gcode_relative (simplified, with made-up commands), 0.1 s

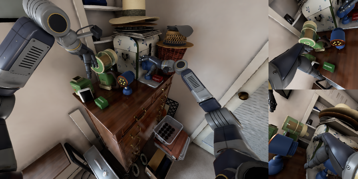R 698 -147 178, 41 62 -67, 56 40 72, 96, tips 15 -12 123, 21 104 125, 4 107 125, -12 107 122, -28 104 102. L 543 135 250, 1 0 -100, -100 -1 -1, 96, tips 15 12 123, 21 -106 124, 4 -106 125, -13 -107 122, -28 -104 102. Camera 121 -38 448, 78 -6 -62, -9 -100 -2

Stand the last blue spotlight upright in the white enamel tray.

T1 G91 G1 X-10.2 Y7.7 Z-0.6 A1.7 B-0.5 C3.8 S96.0
